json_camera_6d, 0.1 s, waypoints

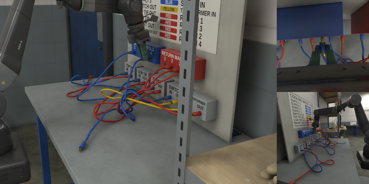R 25 -148 1354, 25 87 43, 46 29 -84, 13. Base. Camera 498, 1 -95 -31
{"arm": {"position": [0.025, -0.148, 1.354], "rotation": [0.853, -0.404, 0.330, 0.460, 0.286, -0.841], "gripper": 0.013}, "base": [0.000, 0.000, 0.000]}

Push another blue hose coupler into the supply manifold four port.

{"arm": {"position": [0.027, -0.149, 1.356], "rotation": [0.856, -0.403, 0.324, 0.455, 0.289, -0.842], "gripper": 0.000}, "base": [0.000, 0.000, 0.000]}
